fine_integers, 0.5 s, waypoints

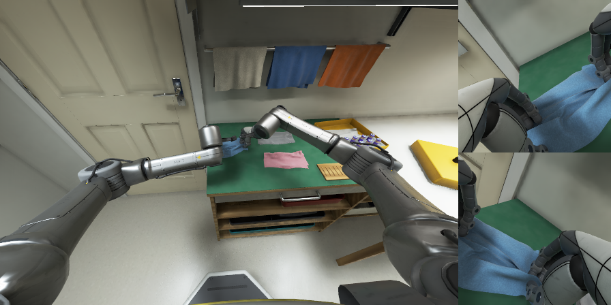R 716 -122 15, 1 11 -99, 98 19 3, 1, tips 19 47 127, 24 62 131, 6 67 133, -11 71 132. L 682 22 17, 6 -10 -99, -97 -22 -4, 32, tips 15 -26 134, 25 -74 135, 6 -75 135, -12 -74 132. Base. Head -4 45. Camera 136 -6 565, 70 -4 -71, -6 -100 0
71562,-12192,1485,-19588,-23733,-1423,134,1861,4722,12743,2365,6216,13114,643,6737,13255,-1120,7106,13160,68206,2213,1690,24192,-19391,1660,3228,1455,-2602,13395,2474,-7407,13546,608,-7492,13527,-1161,-7408,13155,0,0,0,-641,7923

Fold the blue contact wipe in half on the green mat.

71818,-12175,1470,-19629,-23809,-1534,1037,1550,3631,13283,2376,6344,13401,645,6391,13406,-1117,6027,13087,68487,2344,1441,24277,-19464,1787,0,1787,-5795,12474,2259,-5407,13045,609,-6235,13148,-1160,-6625,13155,4,-2,0,-637,7923
